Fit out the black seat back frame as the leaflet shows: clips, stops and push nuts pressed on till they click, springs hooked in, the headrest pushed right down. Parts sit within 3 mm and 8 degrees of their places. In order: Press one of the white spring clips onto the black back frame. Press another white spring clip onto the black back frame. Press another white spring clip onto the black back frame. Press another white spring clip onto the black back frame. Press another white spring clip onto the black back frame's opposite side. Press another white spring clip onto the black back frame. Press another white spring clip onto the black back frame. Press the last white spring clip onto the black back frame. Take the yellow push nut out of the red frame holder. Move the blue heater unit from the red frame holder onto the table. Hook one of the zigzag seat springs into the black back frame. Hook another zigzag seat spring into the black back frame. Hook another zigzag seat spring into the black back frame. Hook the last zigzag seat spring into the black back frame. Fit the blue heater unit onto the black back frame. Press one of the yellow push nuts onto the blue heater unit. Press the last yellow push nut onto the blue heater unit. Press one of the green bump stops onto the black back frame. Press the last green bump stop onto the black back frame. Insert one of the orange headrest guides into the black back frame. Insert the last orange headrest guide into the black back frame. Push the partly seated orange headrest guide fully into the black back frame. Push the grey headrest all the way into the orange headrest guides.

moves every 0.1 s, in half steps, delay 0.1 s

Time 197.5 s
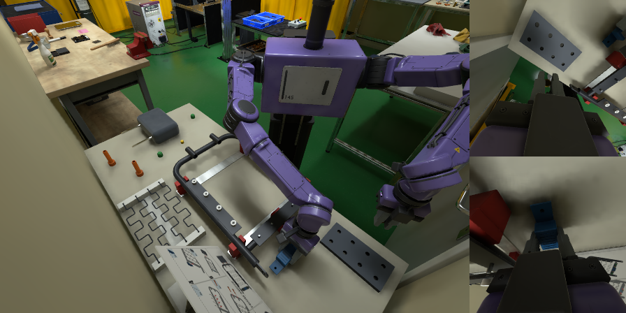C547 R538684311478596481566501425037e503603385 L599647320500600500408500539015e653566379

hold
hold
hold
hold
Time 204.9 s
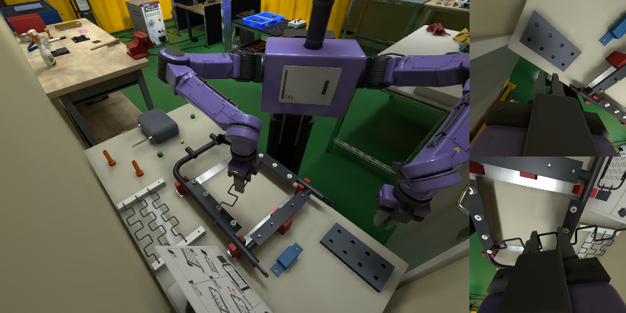C547 R509645351500600500446500416038e454575410 L599647320500600500408500539015e653566379

R601592529500548498500e552514445
R570580524500534498500e539516460
R541564514498522498500e523520474
R517538508
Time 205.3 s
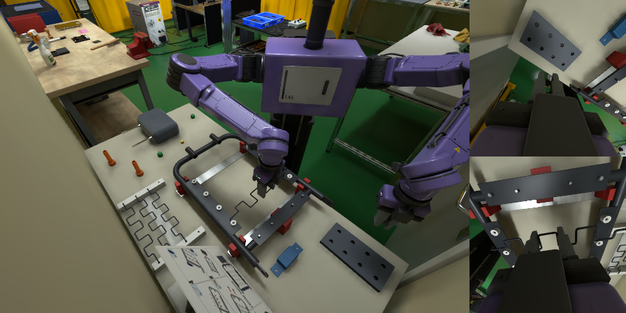C547 R524658354500600500428500431038e461577403 L599647320500600500408500539015e653566379

hold
R502506502
hold
hold
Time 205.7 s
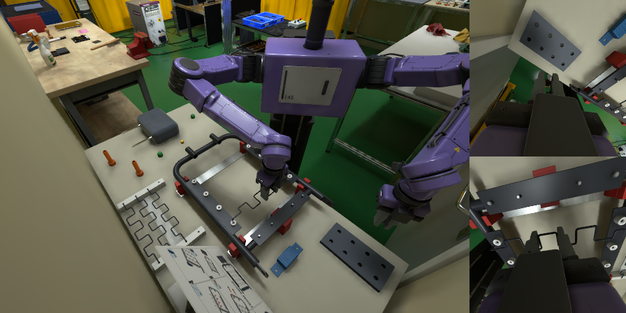C547 R526663355501600500425500434038e462579402 L598647320500600500408500539015e653566379

hold
R500512502
R500522504500498502500
R500532504
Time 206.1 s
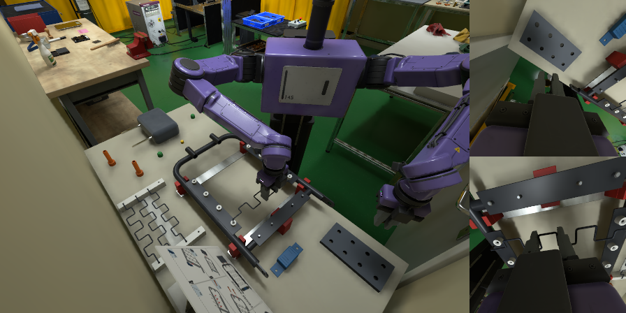C547 R526663355501600500425500434038e462579401 L599647320500600500408500539015e653566379

R500530502
R500528500
R500526500
hold
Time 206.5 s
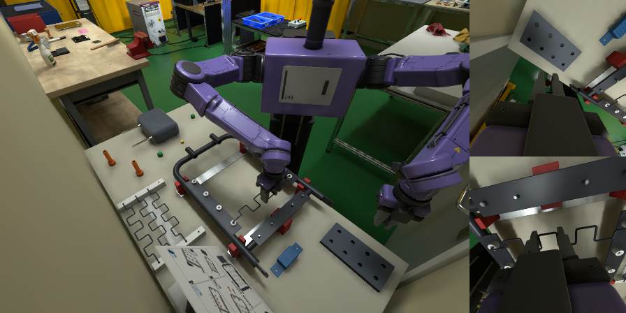C547 R526669356500600499425499434038e463581400 L599647320500600500408500539015e653566379

hold
hold
hold
R500504500
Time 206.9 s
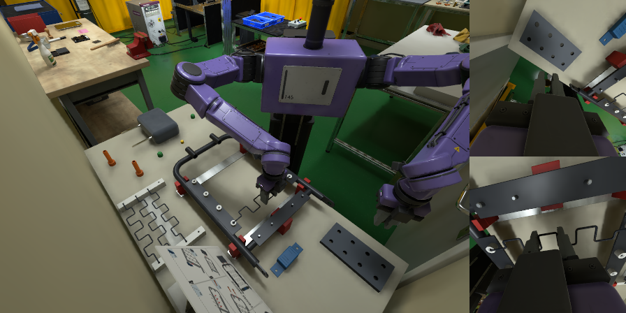C547 R526670356500600500425500433038e463581400 L599647320500600500408500539015e653566379

R500500500500500500515
hold
hold
hold
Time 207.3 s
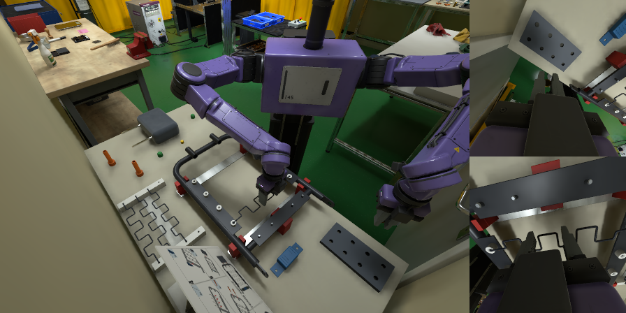C547 R526670356500600500425500433053e463581400 L598647320500600500408500539015e653566379

R500494500
R500480500
R496462500500502500500e493486509
R478440500500510500500e479476524
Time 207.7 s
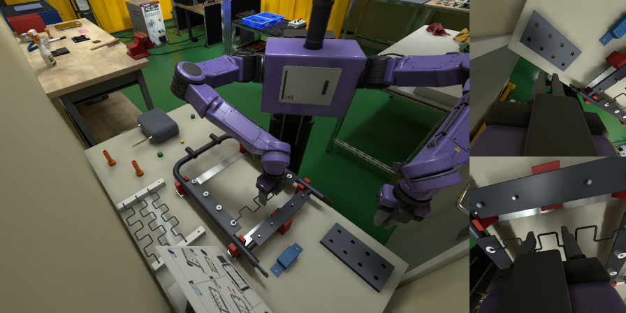C547 R526669356500600500425500433053e463581400 L599647320500600500408500539015e653566379

R450426499500522500500e463470540
R410430498500540500500e443472562
R371446498500558500500e431482577
R345470497502570500500e426494587
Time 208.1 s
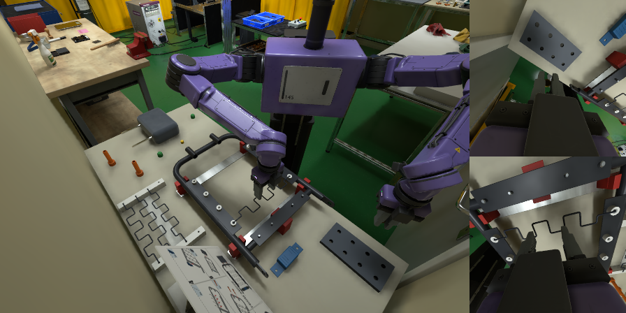C547 R520658355500600499419499441053e458576406 L599647320500600500408500539015e653566379

R335486498502574500500e432502587
R331500496502576500500e439514584
R331508498502576500500e447522577
R331516498502578502500e456526568
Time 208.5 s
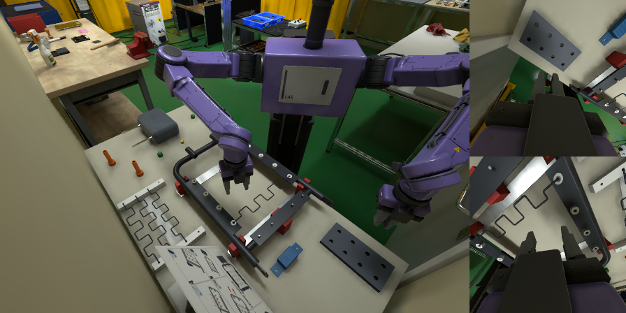C547 R491655355500600500402500482053e444577423 L598647320500600500408500539015e653566379

R331522498500576502500
R333530498500576502500
R333534498500576502500
R335542496500576502500e485526525
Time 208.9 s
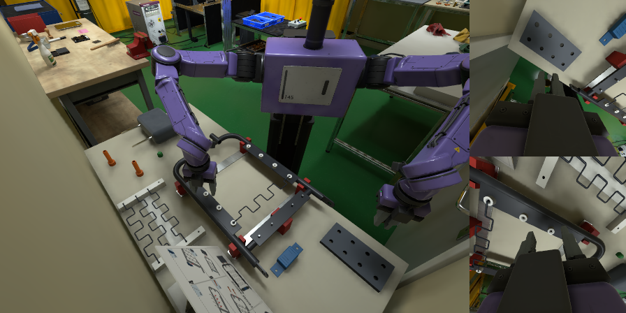C547 R464658354500600500403500525053e439581432 L598647320500600500408500539015e653566379

R341550497500576502500e491526509
R357564499500572500500e494532497
R377572499500564502500
R414570499500548502500
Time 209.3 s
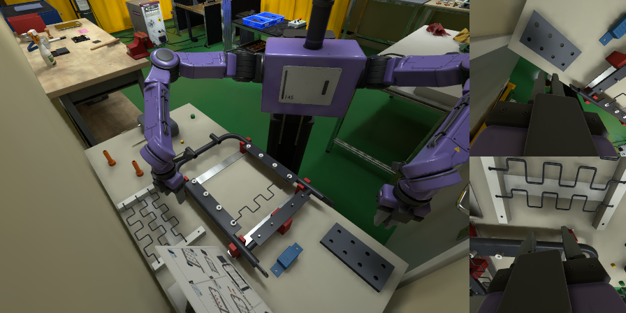C547 R442665354500600500419500559053e438584433 L598647320500600500408500539015e653566379

R450560499500528502500
R478538500500514502500
R492520499
R498506500
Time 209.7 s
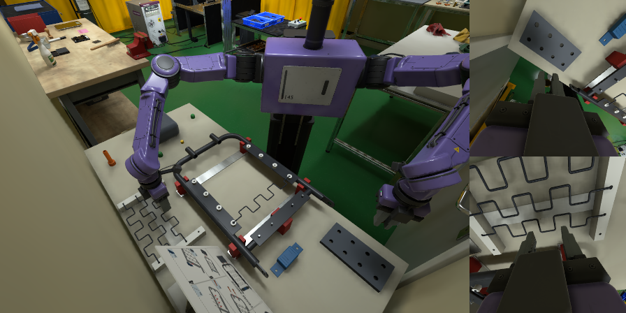C547 R431675353500600501433500575053e438588430 L598647320500600500408500539015e653566379

hold
hold
hold
R502510498498498500500
R502522498
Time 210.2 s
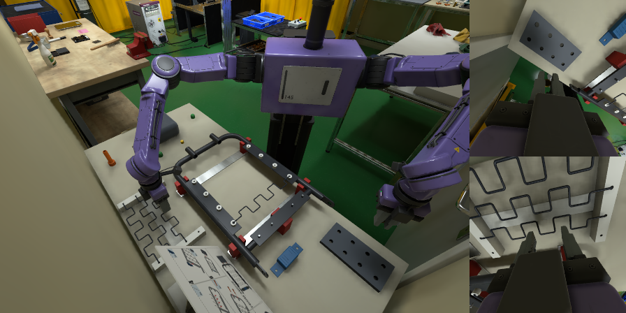C547 R430676353500600500434500575053e439588430 L598647320500600500408500539015e653566379

R502532498
R502536498
R500532500
R502528500
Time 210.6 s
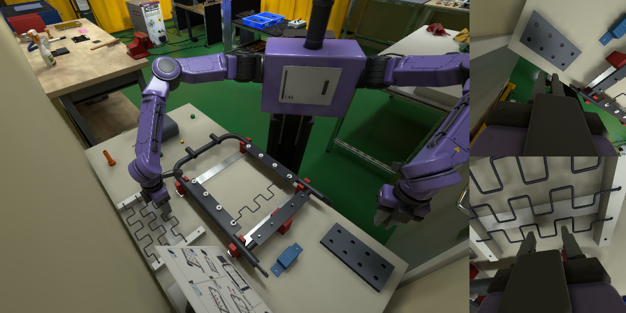C547 R431680353500600500433500575053e439589429 L598647320500600500408500539015e653566379

R500516500
R500508500500500498460
R500502500500500500460
R500500500500500500460
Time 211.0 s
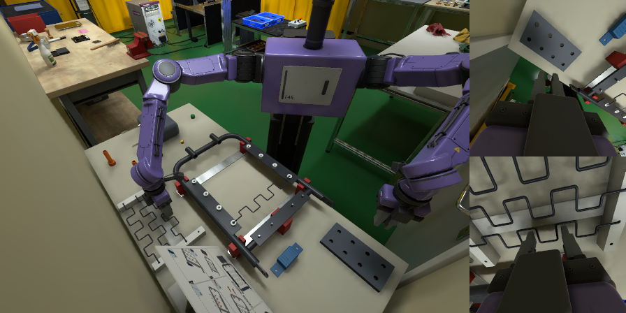C547 R431684353500600500433500575051e439590427 L598647320500600500408500539015e653566379

R500500500500500500490
R500498500500500500490
R500484500500500500490
R504466500500498500500
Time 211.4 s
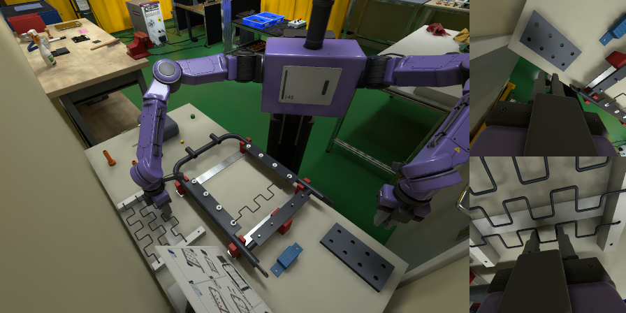C547 R431684353500600500433500575038e439590427 L599647320500600500408500539015e653566379

R514440503500490500500
R531422507500478500500e488480535
R559414512500458500500e488480541
R585418517500442500500e488486541
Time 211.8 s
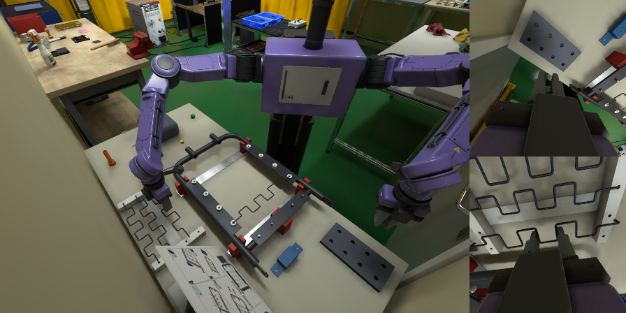C547 R434675353500600499428501570038e438588430 L598647320500600500408500539015e653566379

R606430522502430500500
R618442523502426500500
R624452524502424500500
R626460524502424498500
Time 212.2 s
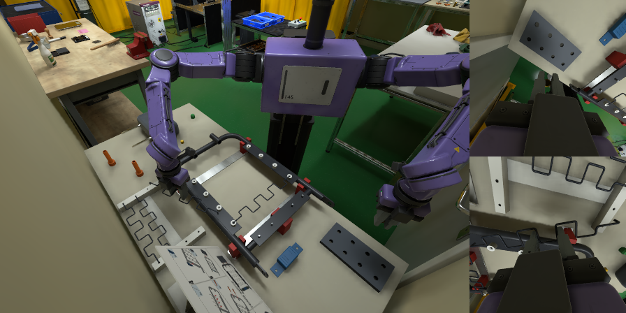C547 R453662357500600499406500533038e437584437 L598647320500600500408500539015e653566379

R628468526502424498500
R630472526500424498500e508486485
R632478526500424500500e511486475
R632482526500424500500e516486466
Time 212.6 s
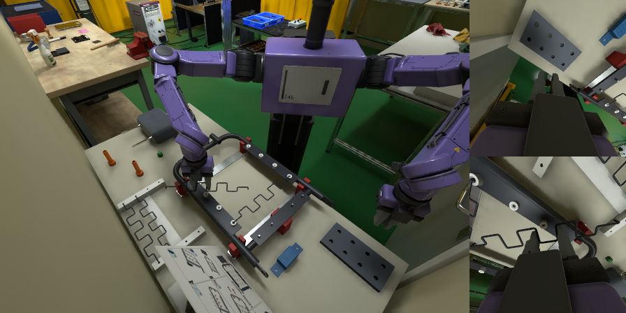C547 R473657361500600499400500491038e438582435 L598647320500600500408500539015e653566379

R632490526500424500500e521482456
R630500526500426498500e526484448
R620514523500430498500e528490443
R606526522500438498500
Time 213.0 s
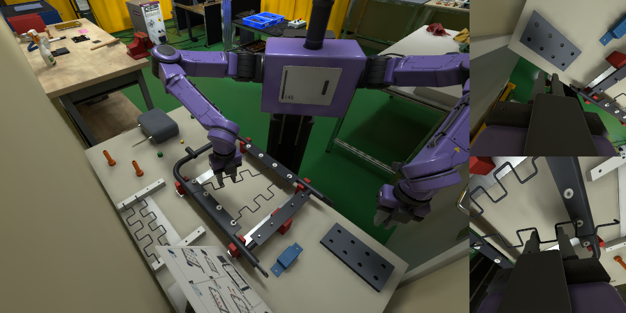C547 R494657365500600499413499451038e442579427 L599647320500600500408500539015e653566379

R577536516500454498500
R547538509500472498500
R522528504
R508516503500496500500
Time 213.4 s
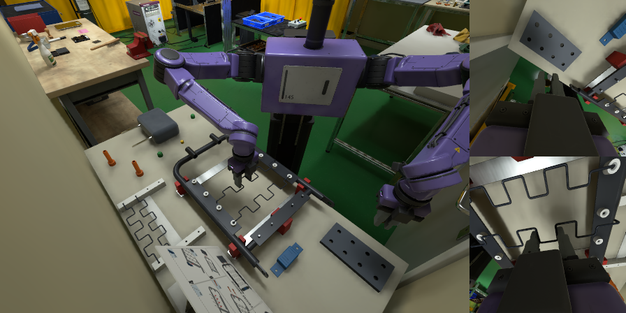C547 R504662367500600500425500434038e445579421 L599647320500600500408500539015e653566379

hold
hold
hold
hold
R498512498500500498500
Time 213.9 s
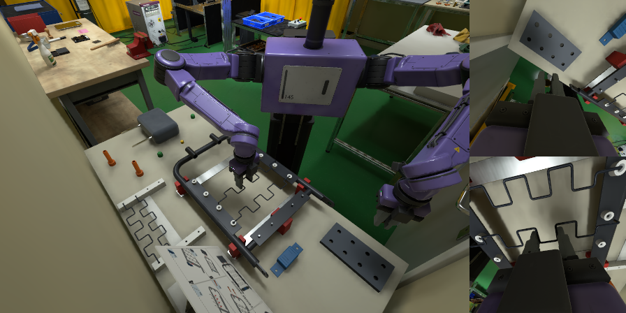C547 R505663368500600500425500434038e445579420 L599647320500600500408500539015e653566379

R498522498
R500532498
R500530498
R500528498
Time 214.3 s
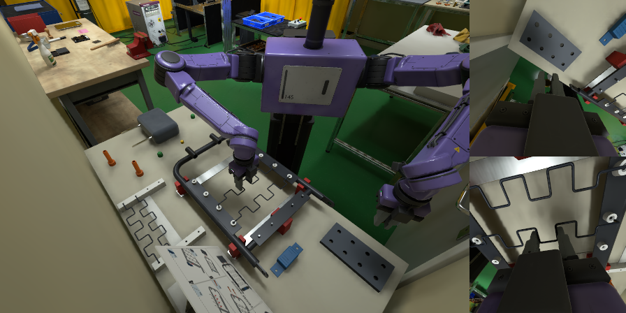C547 R505666367501600500425501434038e445581419 L598647320500600500408500539015e653566379

R500526500
hold
hold
R500508500
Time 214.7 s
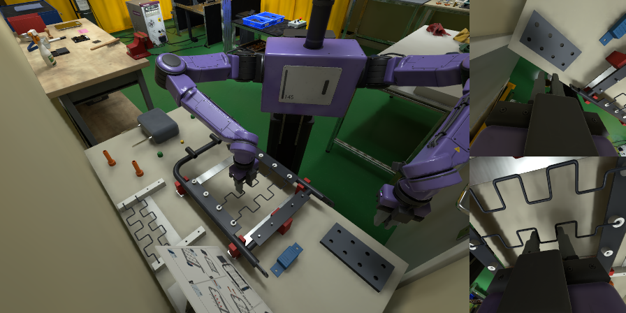C547 R505670367501600499425500434038e446582418 L599647320500600500408500539015e653566379

R500508500500500500500
hold
hold
hold
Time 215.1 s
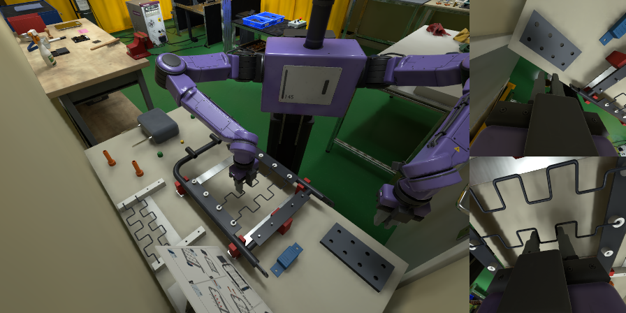C547 R505670367501600499425500434038e446582418 L599647320500600500408500539015e653566379

R500504500
R500500500500500500515
hold
hold
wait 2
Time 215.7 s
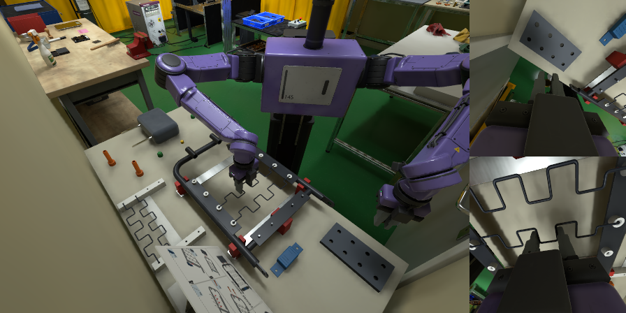C547 R505670367501600499425500434038e446582418 L599647320500600500408500539015e653566379

hold
hold
hold
R500496500
R500482500e497500506
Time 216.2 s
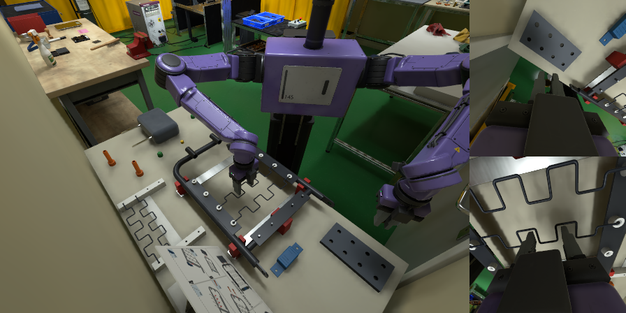C547 R505670367501600499425500434053e446582418 L599647320500600500408500539015e653566379

R496464500500502500500e495496511
R482442496500508500500
R463428492500518500500
R426432482502538500500
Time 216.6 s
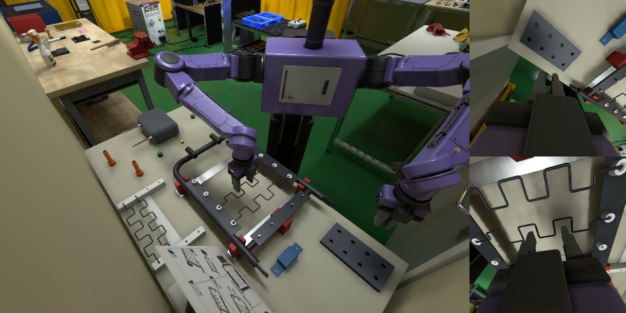C547 R503662366501600499423500436053e444580422 L599647320500600500408500539015e653566379

R392446472502556500500
R367470465502570500500e472508557
R355488462502576500500e474516552
R349502464502578500500e480522540
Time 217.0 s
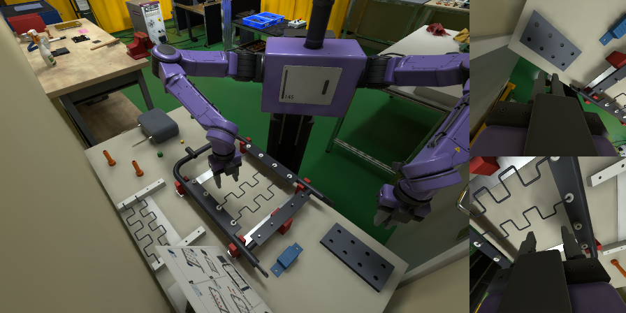C547 R487655362501600499408501461053e441579429 L599647320500600500408500539015e653566379

R349510462502578502500
R351516462502576502500
R351522462502576502500
R351530462500578502500
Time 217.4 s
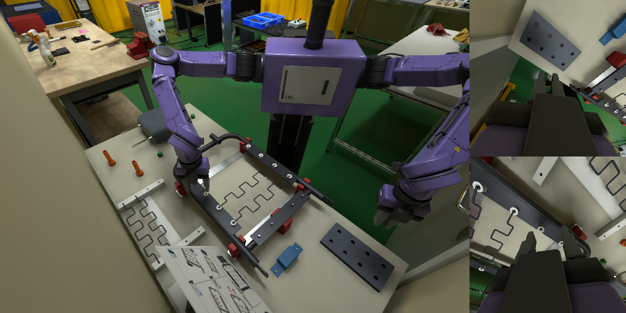C547 R462656356501600500400501504053e438582434 L598647320500600500408500539015e653566379

R353536464500578502500e504514478
R355544464500578502500e510516467
R361552465500576502500e513526453
R375562466500572502500
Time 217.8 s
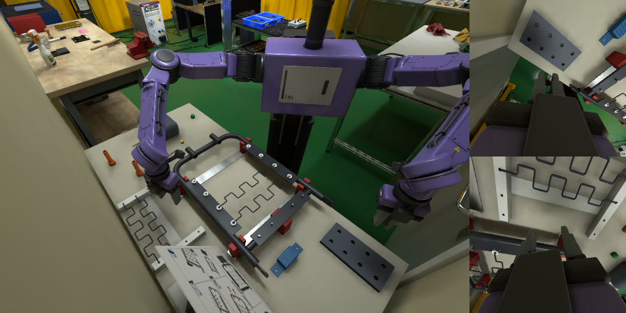C547 R439662350501600500411501546053e439584431 L598647320500600500408500539015e653566379

R397568471500564502500
R428564480500546502500
R457554489500528502500
R483536494
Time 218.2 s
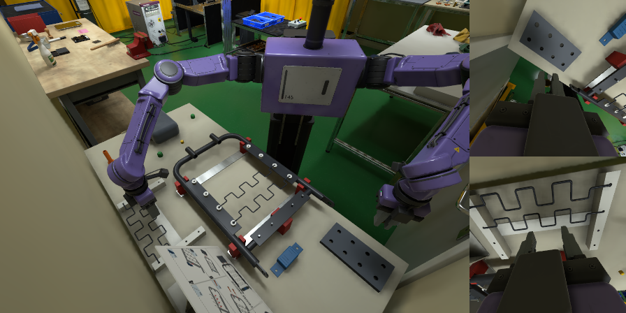C547 R422673345501600501432500573053e442589422 L598647320500600500408500539015e653566379

R494518497
R500506498498500502500
R500500500
hold
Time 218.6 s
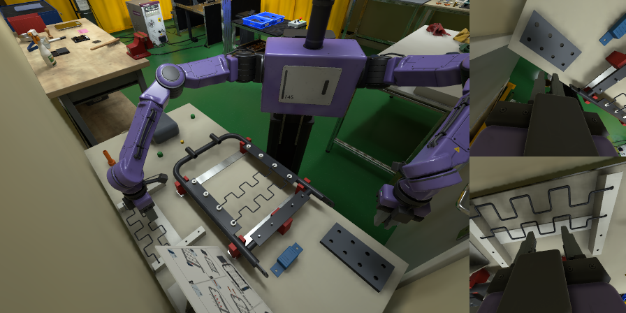C547 R421676345501600500434500575053e443591420 L598647320500600500408500539015e653566379

hold
R502510498
R502522496500498502500
R504532496
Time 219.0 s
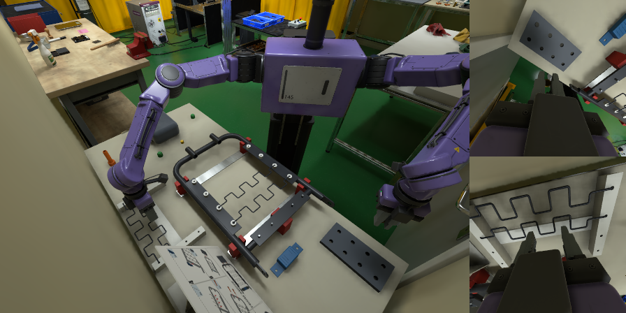C547 R421677345500600500434500575053e443591420 L598647320500600500408500539015e653566379

R502536498
R502534500
R500528500
R500518500
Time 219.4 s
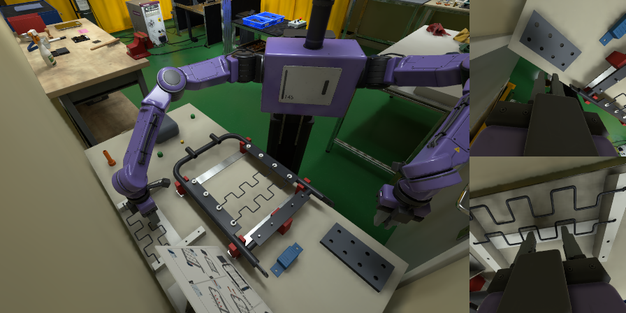C547 R421682345500600500433500574053e444593418 L598647320500600500408500539015e653566379

R500508500500500500460
R500502500500500500460
R500500502500500500460
R500500502500500500490
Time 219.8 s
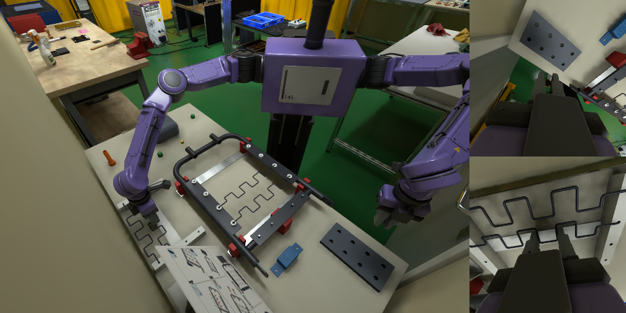C547 R421684345500600500433500574038e445594417 L599647320500600500408500539015e653566379

R500498502500500500490
R500484500500500500490
R502466500
R513440505500492500500
R531420515500480500500e477464544
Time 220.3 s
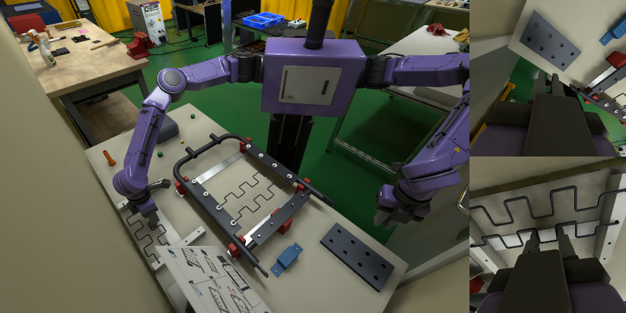C547 R421682345500600500433500574038e444593418 L598647320500600500408500539015e653566379

R557412530500458500500
R582414543500442500500
R601428553502430500500
R612440558502426498500
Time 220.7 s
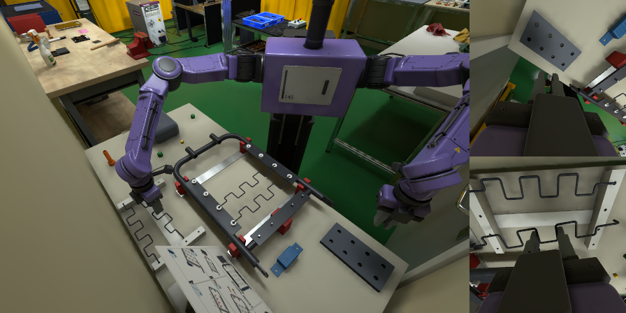C547 R431668349499600499418500557038e439585431 L598647320500600500408500539015e653566378

R620452563502424498500
R622460563502424498500e484504557
R624466566502424498500e487512547
R624472566502424500500
